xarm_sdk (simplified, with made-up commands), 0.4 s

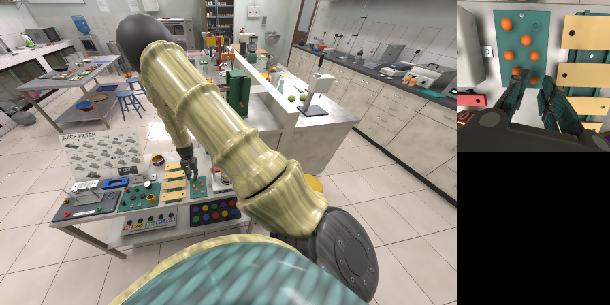R 687 -259 55, -1 0 -100, 71 71 -1, 27. Base. Head -41 44. Camera 112 -54 802, 55 -47 -69, -65 -76 0
arm.set_servo_cartesian([687.3, -258.8, 54.5, -179.6, -0.1, 134.9])
arm.set_gripper_position(206)
base.move(0.0, 0.0, 0.0)
head.move(-40.7, 44.0)

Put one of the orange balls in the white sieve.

arm.set_servo_cartesian([686.4, -258.9, 33.9, -179.6, -0.2, 134.9])
